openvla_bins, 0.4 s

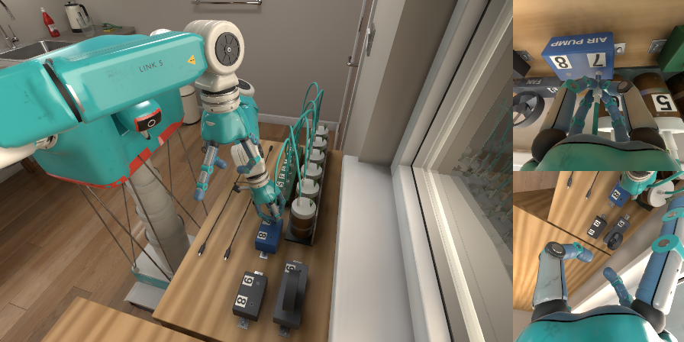R -46 -2 484, 7 81 58, 87 23 -43, 25, tips 0 -19 111, 96 0 109, 0 19 111, -96 0 109. L 54 131 747, 36 81 47, -33 -36 87, 8, tips 0 9 123, 11 0 123, 0 -12 123, -10 0 122. Base. Camera 672, -4 -75 -66

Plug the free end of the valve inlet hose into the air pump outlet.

128 128 128 128 128 128 52 128 128 128 128 128 128 128 128 128 128 128 128 129 134 133 128 128 128 0 128 128 128 127 128 127 128 129 127 129 128 127 128 128 128
